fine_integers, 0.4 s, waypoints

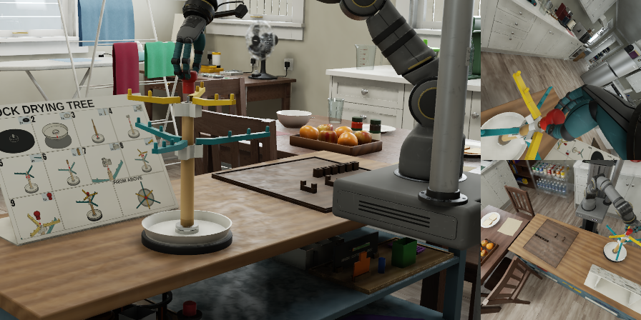R 391 385 350, 2 0 -100, -34 94 0, 27, tips 13 18 104, 18 57 105, 3 58 105. Base. Camera -714 1361 495, 68 -70 -21, -71 -70 2
39149,38479,34997,-5309,30731,-16,2666,1292,1812,10449,1825,5678,10497,340,5798,10513,0,0,0

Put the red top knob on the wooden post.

39110,38565,33895,-5307,30684,-148,1188,1361,3497,10047,1762,4740,10219,379,5225,10313,-1,-4,-1
